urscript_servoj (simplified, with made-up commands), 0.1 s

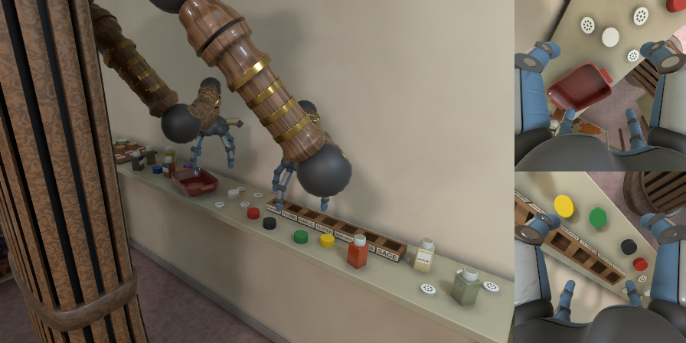R joints 64 40 -101 108 39 -97 -44, 553 -198 999, 0 0 -100, 0 100 0, 181, tips 0 -100 179, 100 0 179, 0 100 179, -100 0 179. L joints -71 43 102 112 -43 -98 47, 541 228 1027, 0 0 -100, 0 -100 0, 181, tips 0 100 179, 100 0 179, 0 -100 179, -100 0 179. Torso joints 636. Base. Camera -320 -822 1531, 67 63 -39, 69 -73 1
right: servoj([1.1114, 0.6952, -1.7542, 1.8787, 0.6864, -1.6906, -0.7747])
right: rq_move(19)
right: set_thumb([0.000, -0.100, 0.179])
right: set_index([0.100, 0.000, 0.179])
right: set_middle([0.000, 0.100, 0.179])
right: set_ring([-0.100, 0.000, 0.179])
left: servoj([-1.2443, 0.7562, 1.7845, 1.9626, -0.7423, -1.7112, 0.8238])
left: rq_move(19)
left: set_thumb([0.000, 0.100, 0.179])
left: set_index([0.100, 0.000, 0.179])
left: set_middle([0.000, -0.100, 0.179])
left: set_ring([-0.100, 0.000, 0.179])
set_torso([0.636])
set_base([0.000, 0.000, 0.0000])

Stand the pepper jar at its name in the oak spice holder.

right: rq_move(38)
right: set_thumb([0.000, -0.094, 0.179])
right: set_index([0.090, 0.000, 0.179])
right: set_middle([0.000, 0.090, 0.179])
right: set_ring([-0.090, 0.000, 0.179])
left: rq_move(39)
left: set_thumb([0.000, 0.094, 0.179])
left: set_index([0.089, 0.000, 0.179])
left: set_middle([0.000, -0.089, 0.179])
left: set_ring([-0.089, 0.000, 0.179])
